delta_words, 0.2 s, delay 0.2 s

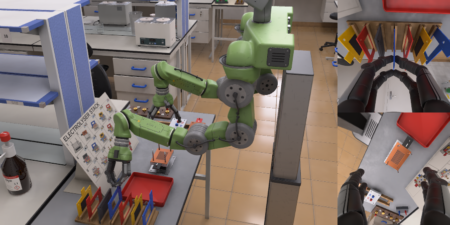R -54 842 1472, 0 100 0, -95 0 -32, 126, tips 18 -74 147, 18 74 147, -18 74 147, -18 -74 146. L -241 921 1126, -15 85 -51, 96 1 -28, 0, tips 18 7 146, 18 -6 146, -18 -5 146, -18 5 146. Base. Camera 1076, -2 48 88, 100 4 0

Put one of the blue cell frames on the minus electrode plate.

Rt500500500i500500500m500500500r500500500 L right 7 up 30 away 3 tipnear 17 cw 7 tipleft 7t500476486i500532478m500531479r500469479 B500500500
